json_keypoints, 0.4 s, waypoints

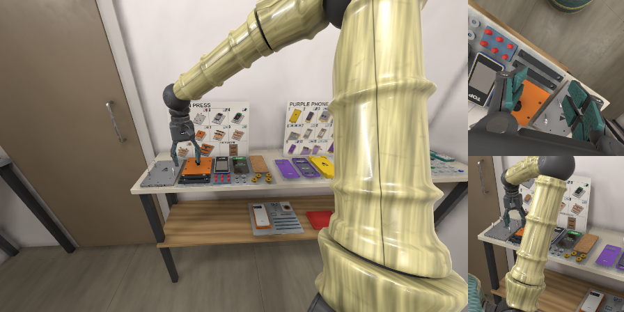R 679 -206 126, 0 0 -100, 24 97 0, 71. Base. Head -35 28. Camera 125 -52 432, 72 -50 -48, -57 -82 0
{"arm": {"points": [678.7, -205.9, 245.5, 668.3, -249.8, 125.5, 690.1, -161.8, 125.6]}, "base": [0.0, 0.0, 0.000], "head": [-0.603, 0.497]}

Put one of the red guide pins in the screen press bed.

{"arm": {"points": [606.8, -287.8, 193.9, 597.2, -304.0, 74.1, 615.7, -273.5, 73.8]}}
